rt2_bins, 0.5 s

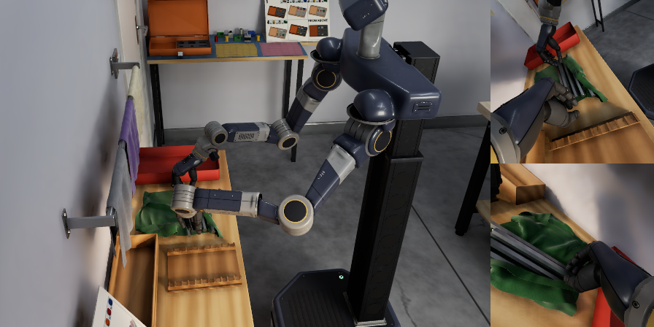R 589 -95 33, 4 12 -99, 99 15 6, 8, tips 16 32 124, 22 55 126, 4 55 124, -12 53 122, -28 51 109. L 549 135 57, -16 -1 -99, -12 99 0, 8, tips 15 -35 125, 21 -58 125, 4 -58 125, -12 -59 122, -28 -61 109. Base. Camera 557 1322 1057, -11 -83 -54, -99 12 1

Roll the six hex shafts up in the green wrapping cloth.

0 127 127 139 128 128 128 159 128 119 128 128 141 128 128 139 129 128 141 128 128 144 128 129 127 103 128 128 128 234 128 128 128 128 128 128 128 128 128 128 128 128 128 128 128 128 128 128
